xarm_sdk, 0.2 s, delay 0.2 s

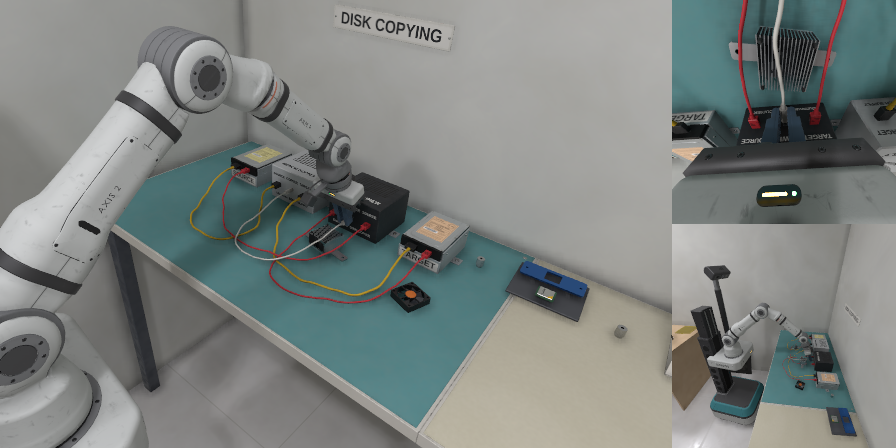R 751 57 58, 35 4 -94, -12 99 0, 10. Base. Camera 44 -546 637, 63 56 -54, 70 -72 7
arm.set_servo_cartesian([750.8, 56.6, 57.9, 180.0, 20.7, -173.1])
arm.set_gripper_position(75)
base.move(0.0, 0.0, 0.0)

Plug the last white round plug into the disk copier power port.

arm.set_servo_cartesian([768.9, 58.6, 58.6, 180.0, 20.8, -173.1])
arm.set_gripper_position(0)
